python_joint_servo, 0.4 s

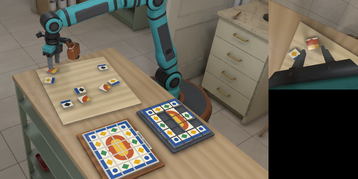R joints 15 15 86 -1 79 -132, 780 -213 918, 0 1 -100, -89 -45 0, 53. Camera 1524 989 1824, -60 -53 -60, -71 70 9
arm.servo_j([0.261, 0.256, 1.502, -0.013, 1.378, -2.297])
arm.gripper.move(0.053)

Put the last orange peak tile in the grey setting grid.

arm.servo_j([0.272, 0.267, 1.502, -0.020, 1.362, -2.295])
